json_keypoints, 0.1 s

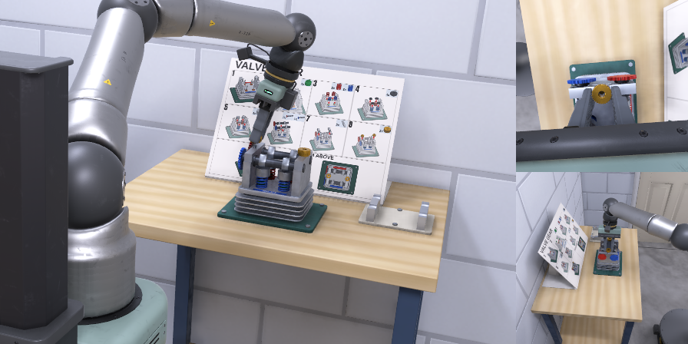R 642 -71 162, 0 28 -96, 100 0 0, 24. Camera -808 -461 545, 92 24 -29, 28 -96 8
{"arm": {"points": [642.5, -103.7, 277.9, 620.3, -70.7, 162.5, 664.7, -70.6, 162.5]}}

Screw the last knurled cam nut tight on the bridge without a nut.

{"arm": {"points": [642.4, -103.7, 271.3, 631.7, -70.7, 155.9, 653.1, -70.6, 156.0]}}
